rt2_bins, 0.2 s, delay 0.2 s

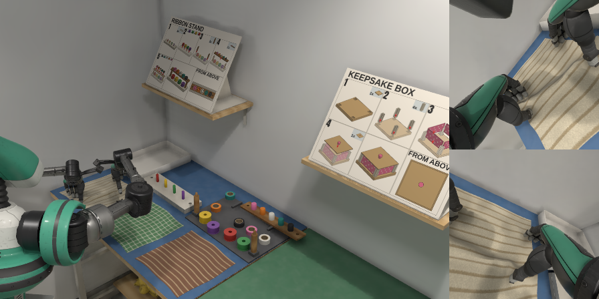R 739 -161 15, -1 1 -100, 90 45 0, 91, tips 15 -7 125, 21 100 125, 3 98 125, -13 101 121, -27 98 105. L 623 -36 16, 1 0 -100, -91 -42 0, 28, tips 15 -26 124, 21 -68 125, 4 -69 125, -12 -69 122, -28 -71 109. Base. Camera -1041 -759 1165, 88 7 -47, 8 -100 1

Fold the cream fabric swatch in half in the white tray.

0 129 128 128 128 128 128 54 128 135 128 128 120 128 127 118 128 128 120 128 129 120 131 128 128 128 128 128 128 181 128 128 128 128 128 128 128 128 128 128 128 128 128 128 128 128 128 128
